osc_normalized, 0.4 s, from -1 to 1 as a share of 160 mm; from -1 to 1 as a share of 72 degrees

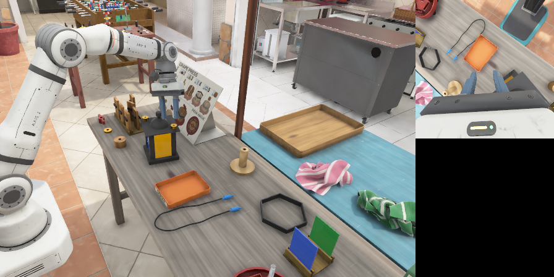R 609 62 272, -15 -34 -93, -61 77 -19, 38. Camera 122 -787 810, 52 66 -55, 80 -60 4

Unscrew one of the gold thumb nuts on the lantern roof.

[0.247, 0.216, 0.029, 0.159, -0.093, -0.124, 0.31]
